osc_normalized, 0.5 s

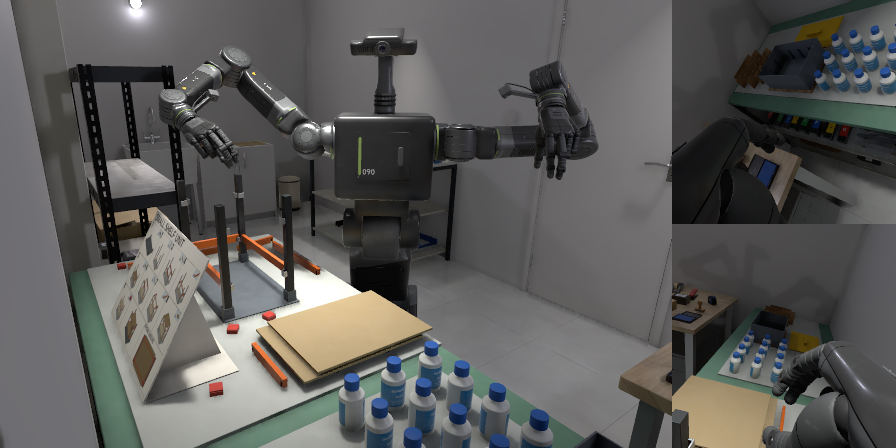R 297 -373 412, 0 54 -84, 82 48 32, 29, tips 15 25 124, 24 68 125, 6 69 125, -10 40 66, -21 39 59. L 297 371 406, 0 0 -100, -100 0 0, 96, tips 15 12 123, 23 -106 124, 6 -106 125, -10 -40 66, -21 -38 60. Base. Camera 1368 -7 598, -95 -9 -30, -10 100 0

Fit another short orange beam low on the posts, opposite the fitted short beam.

[0.001, -0.003, -0.001, 0.000, 0.000, 0.000, 0.40, 0.000, 0.000, 0.000, 0.000, 0.000, 0.000, 0.000, 0.000, 0.000, 0.000, 0.000, 0.000, 0.000, 0.000, 0.000, 0.001, -0.003, 0.001, 0.000, 0.000, 0.000, -1.00, 0.000, 0.000, 0.000, 0.000, 0.000, 0.000, 0.000, 0.000, 0.000, 0.000, 0.000, 0.000, 0.000, 0.000, 0.000, 0.000, 0.008, -0.493]
